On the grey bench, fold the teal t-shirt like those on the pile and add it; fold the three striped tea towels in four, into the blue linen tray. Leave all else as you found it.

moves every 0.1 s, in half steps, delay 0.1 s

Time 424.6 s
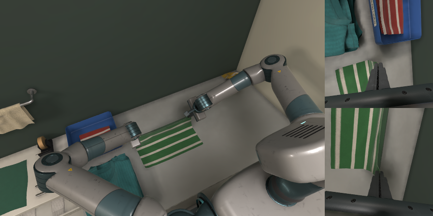C553 R530750422483592536461460583002e616650413 L445750383483592537461460583002e408651299

R506498492502500501500 L506498492501500503500e503496508
R510498483504500500500e502500501 L510498483
R518500471e506502501 L518500471503500504500
R522502464506500501500e504506500 L523504460505500503500
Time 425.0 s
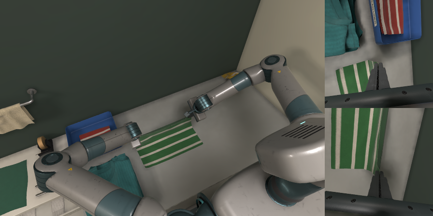C553 R530750421482591536462460583002e617651413 L446750382483591537462459583002e408650299

R525506456506500501500 L526508455505500503500
R527510453506500501500 L527512453505500503500
R527516453505500503500 L526516455
R528520456 L525520456504500502500
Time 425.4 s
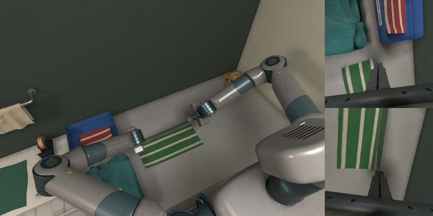C553 R534751415482590539462457582002e618652413 L450751376481590539462457582002e407653296

R527526457 L526526459
R526528459502500501500 L525528461
R523532460 L522532462502500501500
R522534462e498532495 L522532464
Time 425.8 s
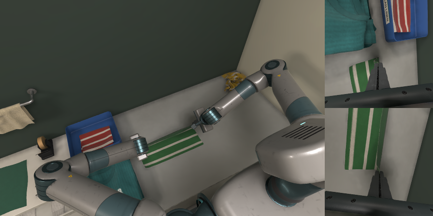C553 R538755408481589541462455581002e620658412 L453755369481589540462455581002e407657294

R522536462502500501500 L521534466
R522536464 L520536467e506528501
R522538464 L520538467e508530502
R522540468 L520538467e508530502
